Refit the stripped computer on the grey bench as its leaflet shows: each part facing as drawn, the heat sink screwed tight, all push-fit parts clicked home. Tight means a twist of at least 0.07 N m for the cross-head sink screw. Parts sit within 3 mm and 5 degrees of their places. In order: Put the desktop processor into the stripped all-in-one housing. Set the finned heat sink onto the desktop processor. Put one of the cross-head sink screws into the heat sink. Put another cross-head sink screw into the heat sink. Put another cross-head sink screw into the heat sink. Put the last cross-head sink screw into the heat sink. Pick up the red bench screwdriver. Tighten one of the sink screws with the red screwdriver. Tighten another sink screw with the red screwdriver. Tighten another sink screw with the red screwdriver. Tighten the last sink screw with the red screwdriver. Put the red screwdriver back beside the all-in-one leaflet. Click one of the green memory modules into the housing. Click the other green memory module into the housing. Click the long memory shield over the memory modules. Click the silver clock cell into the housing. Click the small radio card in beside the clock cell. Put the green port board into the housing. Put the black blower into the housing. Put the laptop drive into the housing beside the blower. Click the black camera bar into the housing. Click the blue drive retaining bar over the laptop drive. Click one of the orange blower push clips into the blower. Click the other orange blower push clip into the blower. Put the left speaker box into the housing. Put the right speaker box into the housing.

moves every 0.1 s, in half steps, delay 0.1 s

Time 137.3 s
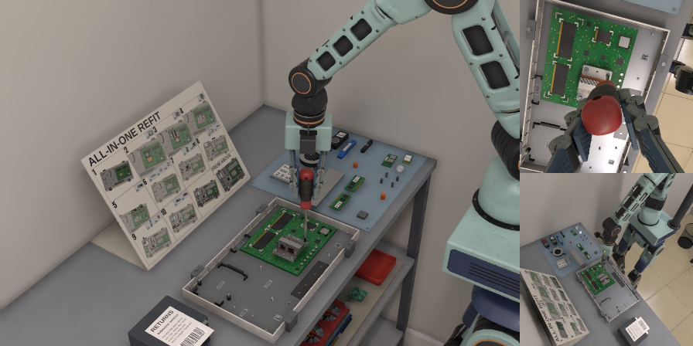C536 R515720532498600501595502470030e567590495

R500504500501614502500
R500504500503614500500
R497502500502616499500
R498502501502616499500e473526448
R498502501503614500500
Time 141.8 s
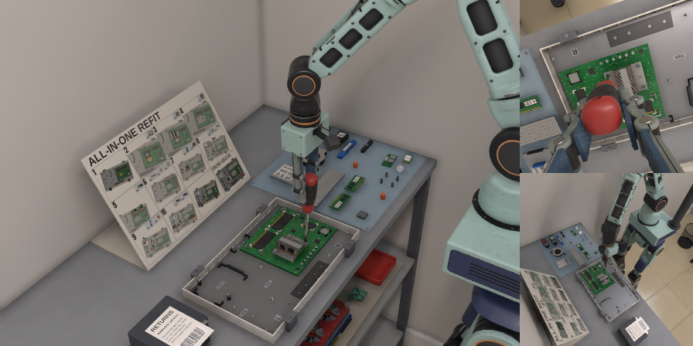C536 R514720532502600501437502423030e576590522

hold
R500504500502550499500
R500504500502596499500
R500504500502614499500
R501504502500614500500
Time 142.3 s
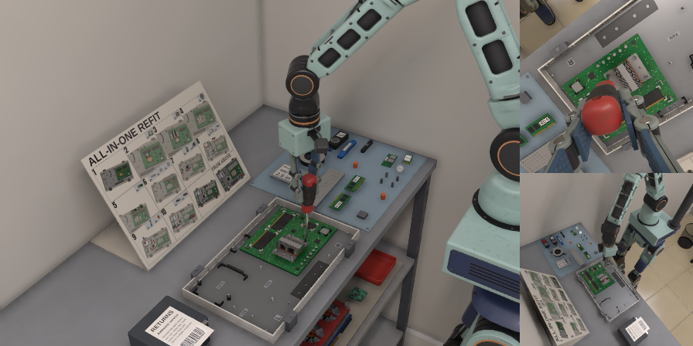C536 R514720532503600500409503458030e574590519

R501504502500616500500
R502504499502616499500
R502504499500614497500
R500504500500616497500
R500504500500616497500
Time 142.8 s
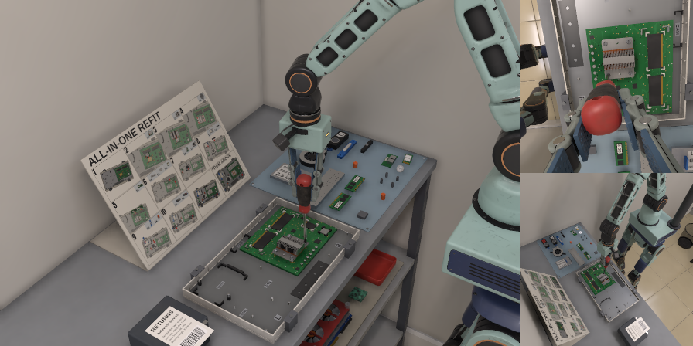C536 R514720533501600497420503560030e573589514

R502504499502616499500
R502504499502614499500
R502504499499616498500
R500504500499616498500
R502504499502616499500
